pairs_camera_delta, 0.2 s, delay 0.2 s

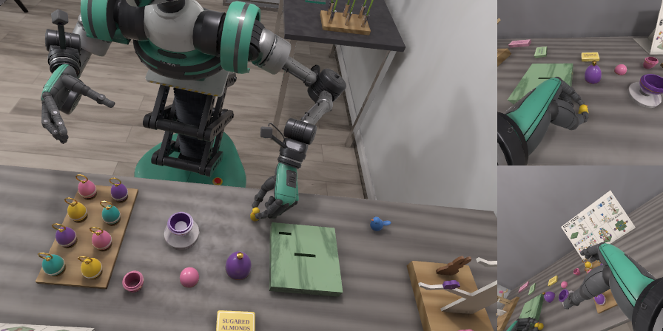R -340 -102 692, 75 66 -3, -56 60 -58, 96, tips 15 -12 123, 21 106 124, 4 106 125, -13 107 122, -28 104 102. L 24 112 827, -61 61 51, -27 -76 59, 6, tips 15 -31 124, 16 -60 125, 6 -44 73, -10 -40 64, -21 -39 58. Camera 750, 9 -63 -77

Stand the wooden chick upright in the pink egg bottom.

R: position x=+0 y=+0 z=+0 | L: position x=-20 y=-8 z=-37 rotation rx=+0.0 ry=-0.1 rz=-0.2 grip=-6 thumb thumb_x=+1 thumb_y=-8 thumb_z=-2 index index_x=+1 index_y=+8 index_z=-2 middle middle_x=+0 middle_y=+0 middle_z=-4 ring ring_x=+0 ring_y=+0 ring_z=-4 little little_x=+1 little_y=+0 little_z=-2
